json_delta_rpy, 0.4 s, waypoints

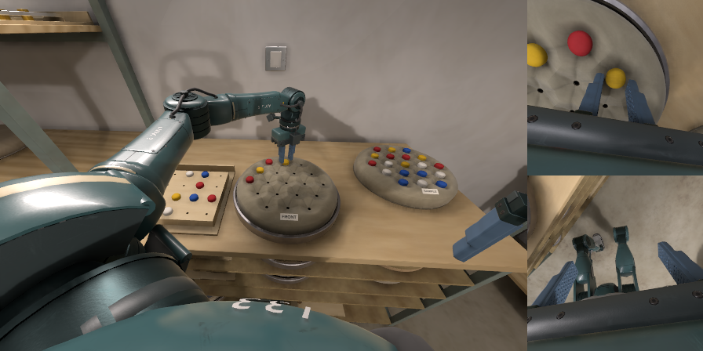R 323 -141 272, 0 0 -100, 0 -100 0, 110. L 586 307 101, -1 0 -100, 92 -39 -1, 31. Base. Head 36 40. Camera 97 50 473, 62 45 -64, 59 -80 0

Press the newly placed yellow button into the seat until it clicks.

{"right": {"position": {"x": 0.1, "y": 0.1, "z": 0.0}}, "left": {"position": {"x": -0.1, "y": 0.0, "z": 0.5}, "rotation": {"roll": -0.1, "pitch": 0.0, "yaw": -0.5}, "grip": 0.12}, "base": {"forward": -0.5, "left": 0.1, "turn_left": 0.0}}
